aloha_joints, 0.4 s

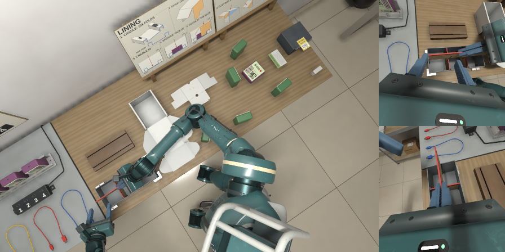R joints 51 33 -61 106 -134 56 19, 532 -24 147, 53 54 -66, 71 -70 -1, 2. L joints 57 30 -44 92 -107 75 -17, 567 71 220, 32 -60 -74, -88 -47 0, 64. Torso joints 414. Base. Camera 255 -190 1267, 3 -14 -99, -98 -21 0
[1.000, 0.522, -0.769, 1.605, -1.874, 1.309, -0.297, 0.58, 0.888, 0.581, -1.058, 1.853, -2.332, 0.977, 0.325, 0.02, 0.414, 0.000, 0.000, 0.000]

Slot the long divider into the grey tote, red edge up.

[1.000, 0.521, -0.769, 1.604, -1.874, 1.309, -0.298, 0.58, 0.854, 0.568, -1.070, 1.821, -2.378, 0.934, 0.324, 0.00, 0.414, 0.000, 0.000, 0.000]
